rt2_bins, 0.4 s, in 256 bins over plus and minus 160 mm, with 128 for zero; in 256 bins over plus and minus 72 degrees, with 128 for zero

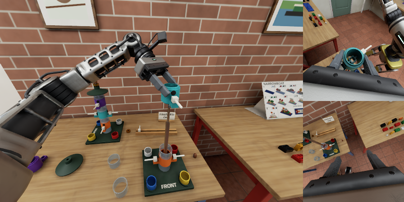R 341 -267 437, 54 20 -82, 35 -94 0, 79. L 427 99 397, -22 -76 -62, -96 28 0, 56. Base. Camera 124 36 500, 83 36 -43, 40 -92 0

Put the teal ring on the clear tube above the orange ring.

0 128 128 128 128 128 128 73 128 128 75 128 128 128 145 128 128 128
